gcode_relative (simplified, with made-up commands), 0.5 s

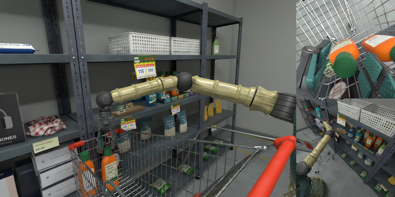R 935 -428 309, 3 13 -99, 97 -26 -1, 55. Base. Camera 882 398 709, -20 -96 -21, -98 21 -4

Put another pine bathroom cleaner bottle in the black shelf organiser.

G91 G1 X0.3 Y5.5 Z4.0 A5.3 B-1.6 C-32.0 S55.1
